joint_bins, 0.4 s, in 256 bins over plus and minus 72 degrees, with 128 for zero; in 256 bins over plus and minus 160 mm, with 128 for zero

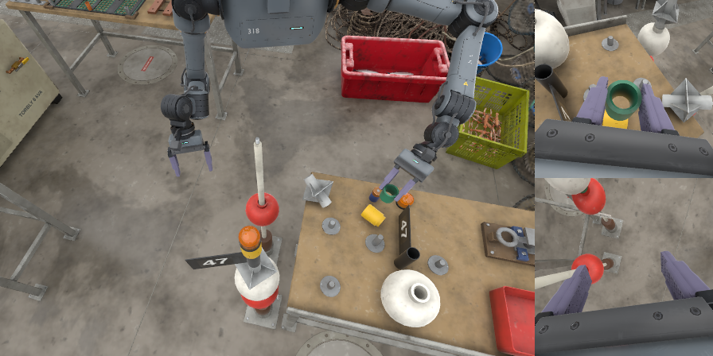R joints -8 10 -2 134 43 -104 140, 410 -300 988, 43 5 -90, 10 -100 0, 94. L joints 70 72 -92 100 -20 15 -113, 567 288 1019, 51 -65 -56, -79 -62 0, 43. Torso joints 488. Base. Camera 953 -97 1808, -51 3 -86, 9 100 -1

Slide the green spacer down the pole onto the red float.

128 128 128 128 128 128 128 255 132 127 127 154 127 104 139 90 128 128 128 128
